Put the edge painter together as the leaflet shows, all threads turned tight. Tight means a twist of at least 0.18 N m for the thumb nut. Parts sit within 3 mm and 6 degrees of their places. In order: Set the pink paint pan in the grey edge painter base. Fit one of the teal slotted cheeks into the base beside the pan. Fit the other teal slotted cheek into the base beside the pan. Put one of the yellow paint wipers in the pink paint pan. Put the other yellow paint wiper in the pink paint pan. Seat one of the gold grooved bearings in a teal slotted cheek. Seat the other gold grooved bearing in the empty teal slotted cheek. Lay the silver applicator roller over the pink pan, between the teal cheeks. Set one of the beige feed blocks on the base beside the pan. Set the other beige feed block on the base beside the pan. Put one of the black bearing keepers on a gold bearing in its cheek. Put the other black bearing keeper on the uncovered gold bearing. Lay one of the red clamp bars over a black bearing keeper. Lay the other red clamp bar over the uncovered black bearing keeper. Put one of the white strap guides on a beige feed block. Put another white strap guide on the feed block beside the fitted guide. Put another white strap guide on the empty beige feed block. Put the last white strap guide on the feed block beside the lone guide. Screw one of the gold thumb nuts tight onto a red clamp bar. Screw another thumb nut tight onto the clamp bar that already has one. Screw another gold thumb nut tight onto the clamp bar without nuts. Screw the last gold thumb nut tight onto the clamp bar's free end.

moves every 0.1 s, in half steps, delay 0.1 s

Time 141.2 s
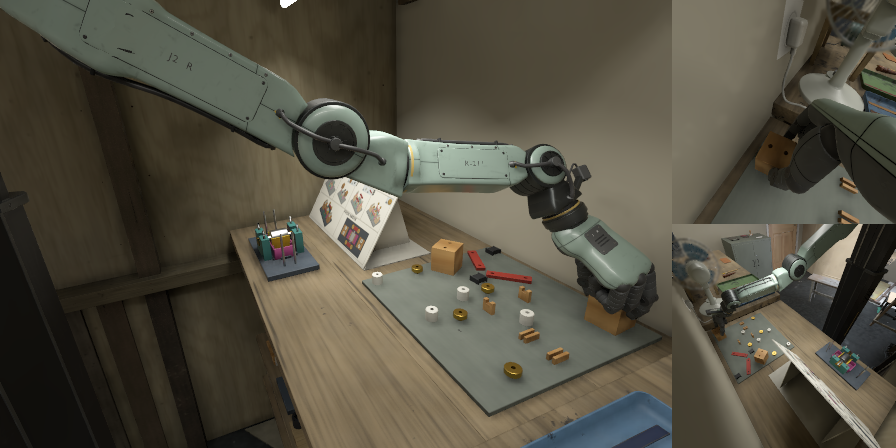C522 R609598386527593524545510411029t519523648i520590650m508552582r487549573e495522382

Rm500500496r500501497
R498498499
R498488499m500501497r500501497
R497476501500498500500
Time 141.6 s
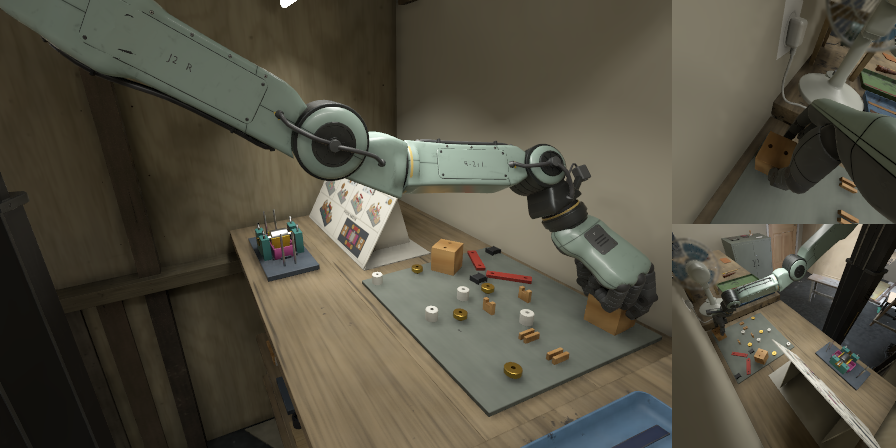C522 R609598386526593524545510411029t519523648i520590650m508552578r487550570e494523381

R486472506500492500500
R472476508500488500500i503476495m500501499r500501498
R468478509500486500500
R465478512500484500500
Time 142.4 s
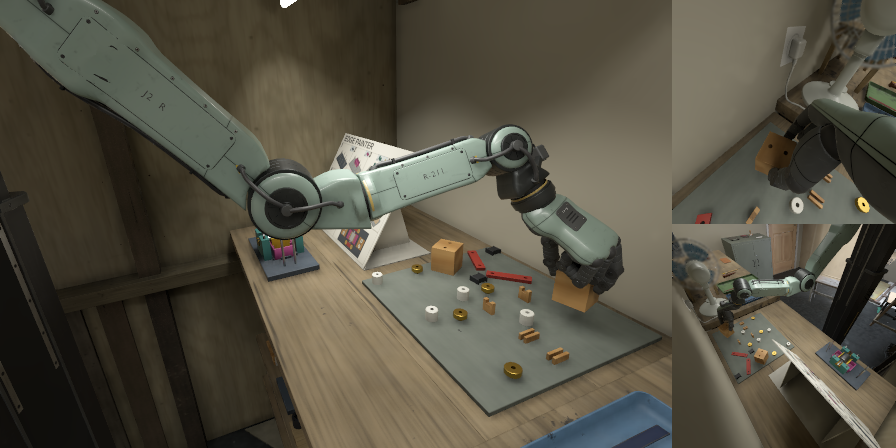C522 R592588392520594529566509426030t519523648i520590650m508554576r487552567e474545378

R419486529502462501500
R409486534502456501500
R400488537501452503500
R397488540501448503500
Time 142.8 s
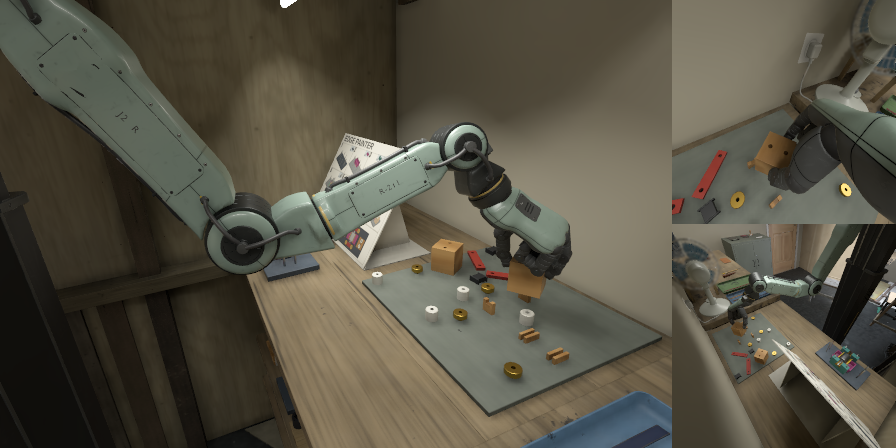C522 R572584399510594534586509450030t519523648i520590650m508554576r487552567e457555374

R397486545502448501500
R399486547502448501500
R398488549501448503500
R399486553501448503500
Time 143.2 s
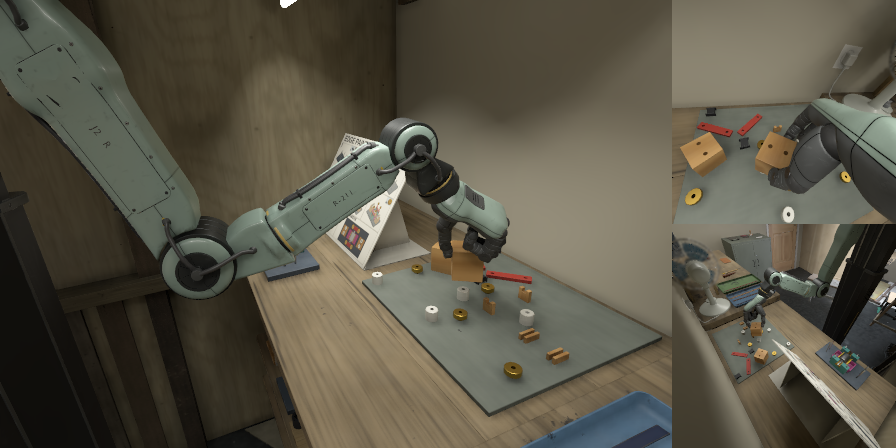C522 R549581409496594535599509487030t519523648i520590650m508554576r487552567e443561372

R402486557501448503500
R403486559501448503500
R404486562501446503500
R408488565501446503500
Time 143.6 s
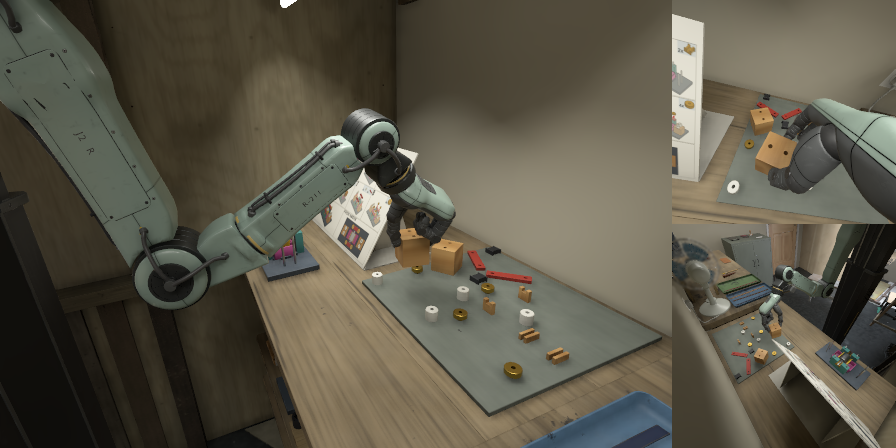C522 R526578421483594530596509526030t519523648i520590650m508554576r487552567e435564371

R408486569501448503500
R410486572501448503500
R412486577501446503500
R413486579501446503500
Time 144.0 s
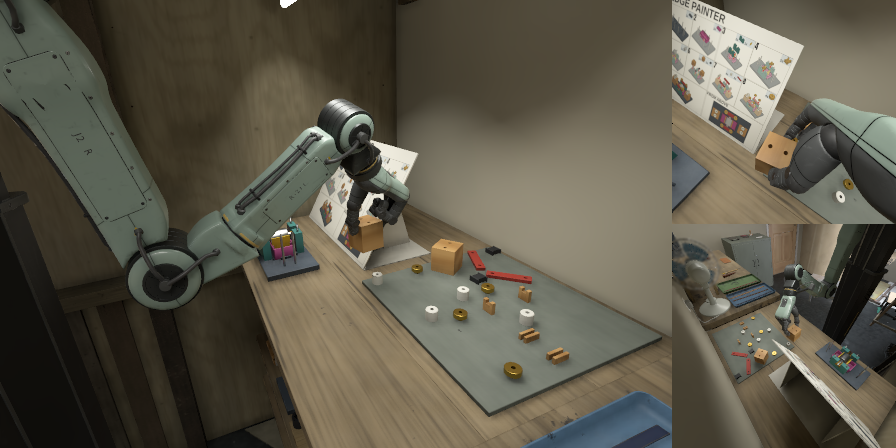C522 R506575437473594521578509561030t519523648i520590650m508554576r487552567e432564373

R417486582501448503500
R418486585501448504500
R420486585501448504500
R421486588503450503500
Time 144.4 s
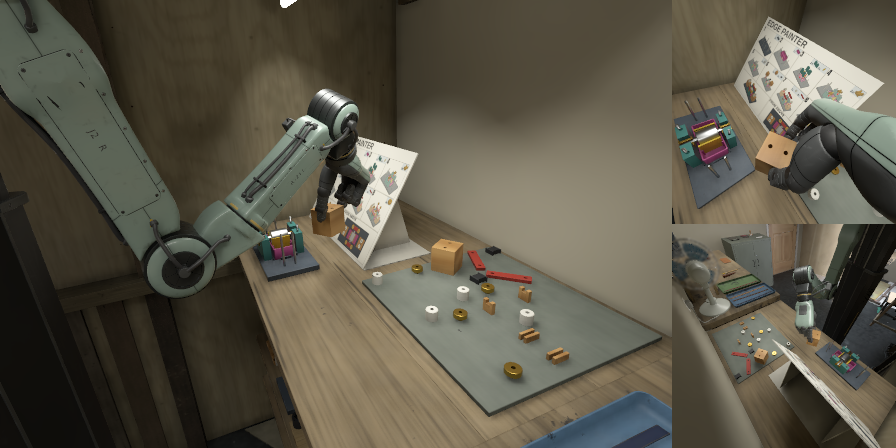C522 R487572454466594508548510587030t519523648i520590650m508554576r487552567e435562380

R424484591503450503500
R426484594501450503500
R425486596501450503500
R425486596501450503500
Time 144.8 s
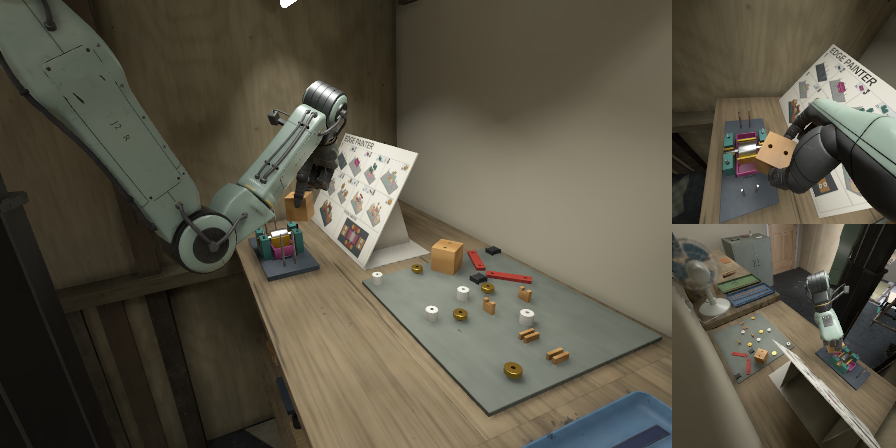C522 R470569474465593495512510599030t519523648i520590650m508554576r487552567e440558393

R427488596502450501500
R429492595502452501500
R433498592501456503500
R443506580501462503500
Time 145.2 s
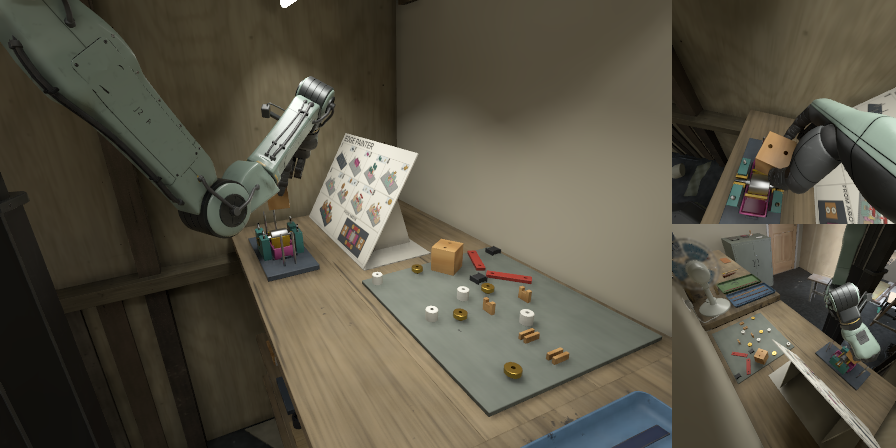C522 R455568493469593482475511596030t519523648i520590650m508554576r487552567e442550411

R458516560502470501500
R471522539502482501500
R486522518502492501500
R496518505
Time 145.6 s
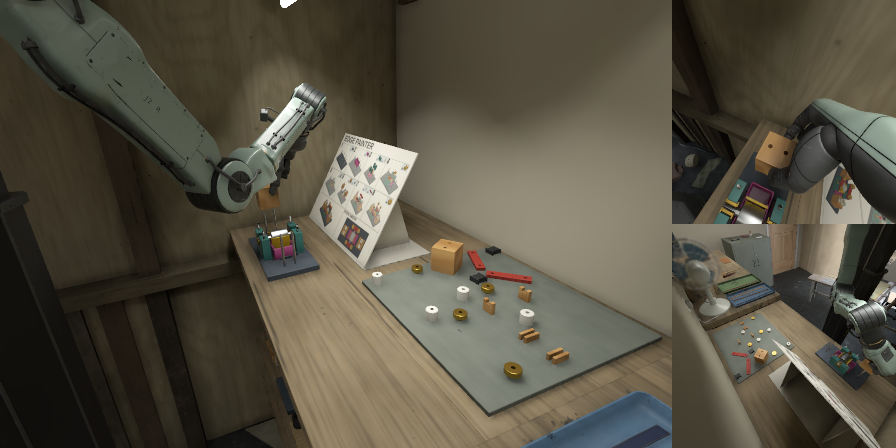C522 R448573503472593477460510591030t519523648i520590650m508554576r487552567e442546419

hold
hold
hold
hold
hold
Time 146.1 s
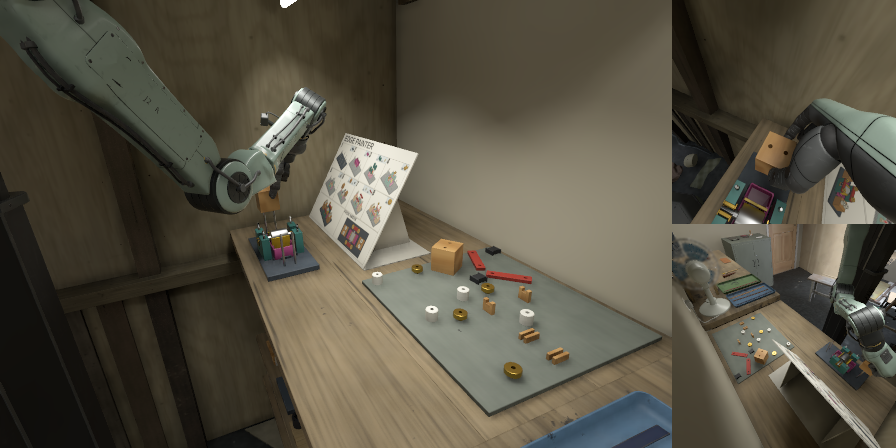C522 R448574503472593477460510591030t519523648i520590650m508554576r487552567e442546418

R502500501
R502502501501500503500
R502506501
R500508500
R500508500
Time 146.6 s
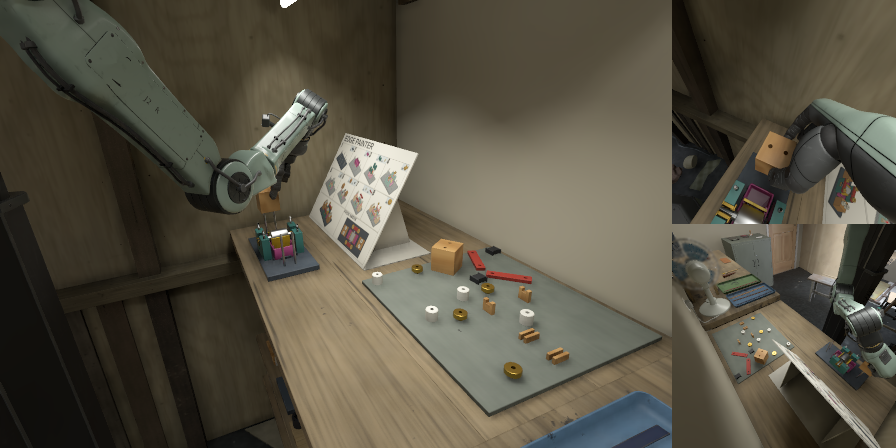C522 R448575503470593478460509591030t519523648i520590650m508554576r487552567e442546418

R501510498
R501508498
R500504500
hold
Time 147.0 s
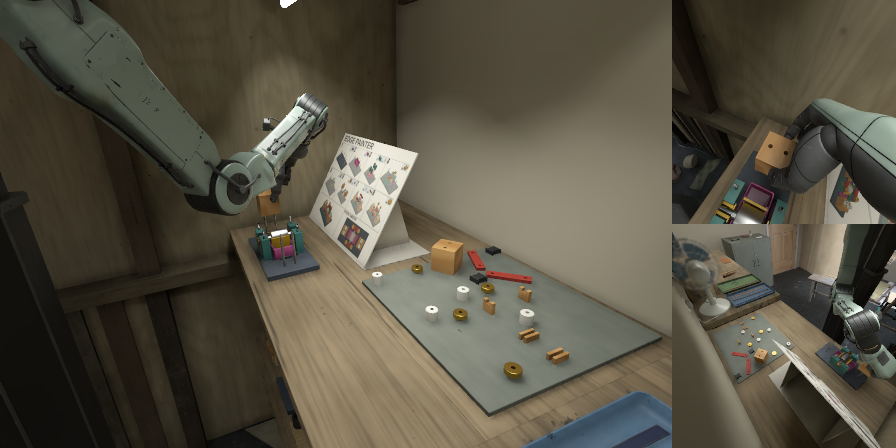C522 R448577503470593478460509591030t520523648i520590650m508554576r487552567e442547418

hold
R500512500
R500526500
R498546499
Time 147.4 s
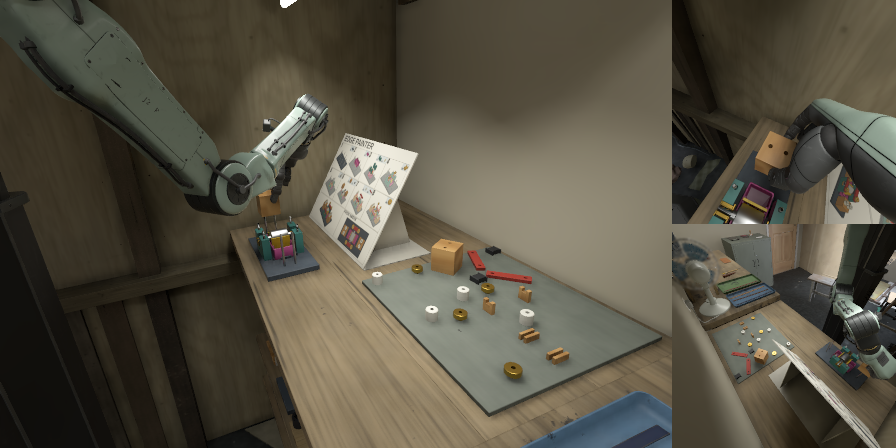C522 R448579503470593478460509591030t520523648i520590650m508554576r487552567e441547417

R500560500
R500562500
R500554500502502501500
R501540498
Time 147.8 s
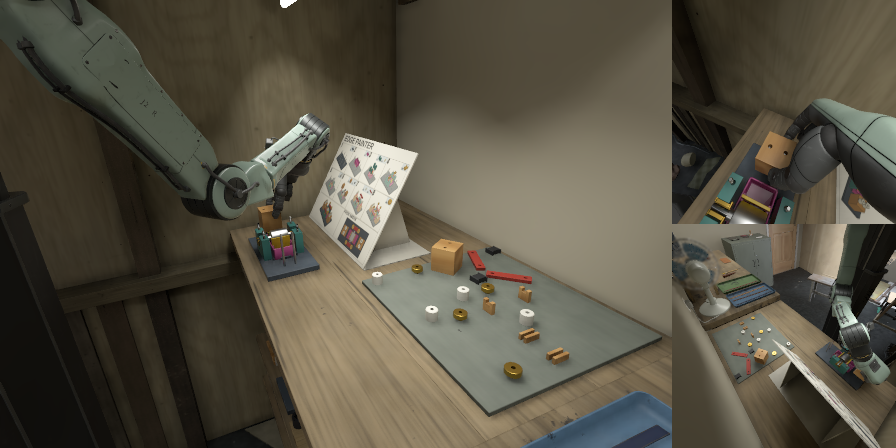C522 R448591503470593478460509591030t520522648i520590650m508554576r487552567e440549415

R501524498
R500510500
hold
hold
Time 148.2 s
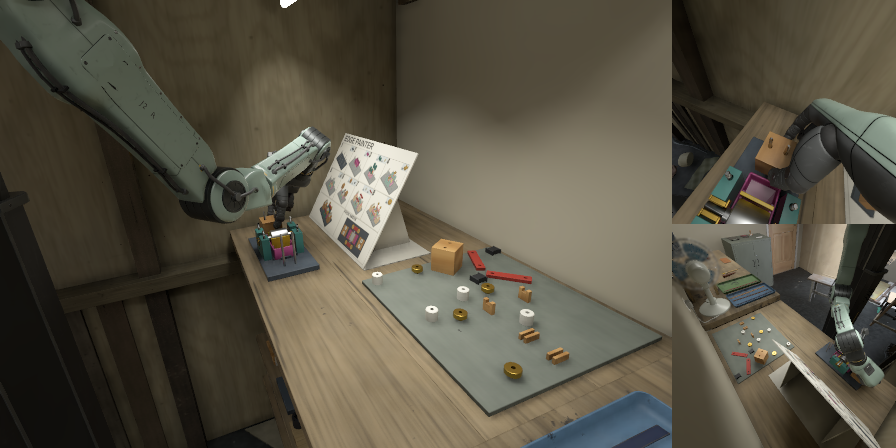C522 R448596503470593478460508591030t520522648i520590650m508554576r487552567e440549414

R500500500t501517497i502483497
Rt500506499i500494499
Rt500499500i500501500
hold
Rt500499500
R500502500i500501500
Rt500497500i500503500
Rt500493500i500507500m500499504r500499504
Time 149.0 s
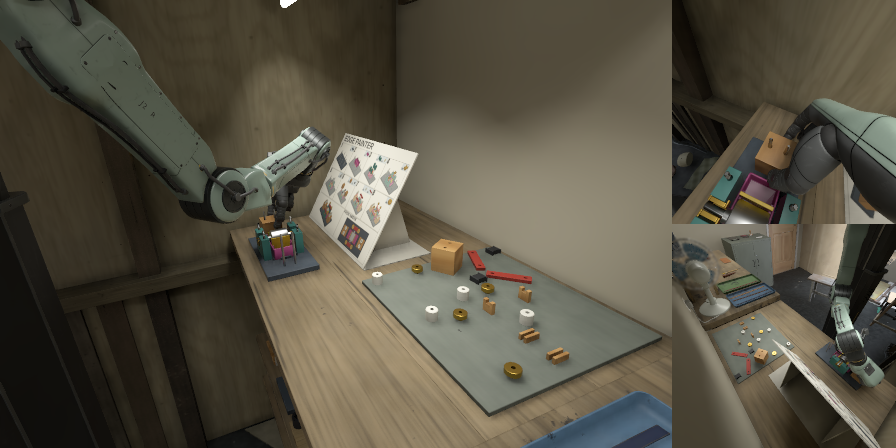C522 R448597503470593478460508591034t520520648i520592650m508554576r487552567e440549414

R500498500t500491500i500508500m500500507r500498506
R500494500t500494500m500500507r500499506
R500482500m500500507r500499507
R501470498m500499506r500499506
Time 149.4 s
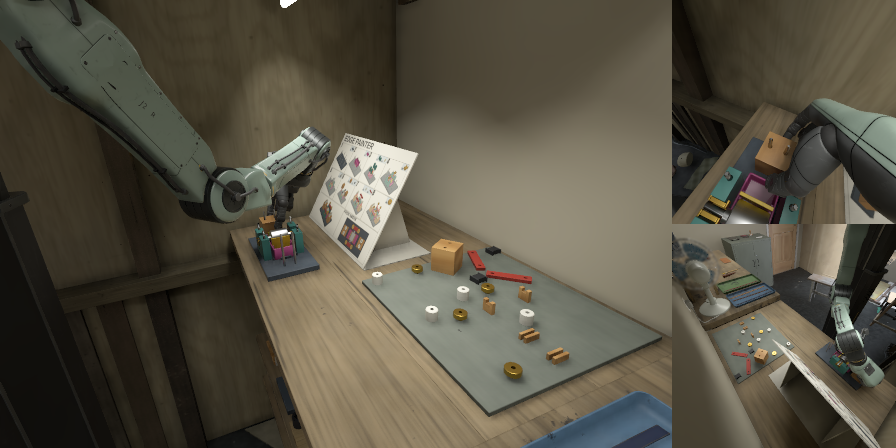C522 R448596503470593478460508591046t519512648i520600650m508553583r487550573e440549415

R501452498m500499505r500499505
R502442494
R510446476500504500500
R520458450500510500500r500500501
